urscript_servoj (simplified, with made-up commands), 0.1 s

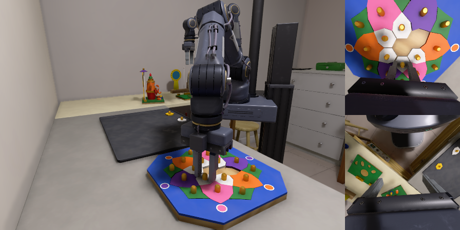R joints -30 10 4 107 -18 75 40, 342 -90 281, 0 0 -100, 0 100 0, 110. L joints 71 43 -26 62 19 59 -25, 112 757 35, -1 0 -100, -94 35 0, 28. Torso joints 510. Base. Camera 56 1183 304, 29 -92 -27, -95 -30 -2
right: servoj([-0.5209, 0.1773, 0.0728, 1.8651, -0.3116, 1.3146, 0.7059])
right: rq_move(0)
left: servoj([1.2377, 0.7432, -0.4537, 1.0848, 0.3310, 1.0277, -0.4382])
left: rq_move(190)
set_torso([0.510])
set_base([0.000, 0.000, 0.0000])

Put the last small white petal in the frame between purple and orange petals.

left: servoj([1.2217, 0.7091, -0.4637, 1.1042, 0.3220, 1.0429, -0.4197])
set_base([0.000, 0.000, -0.0003])
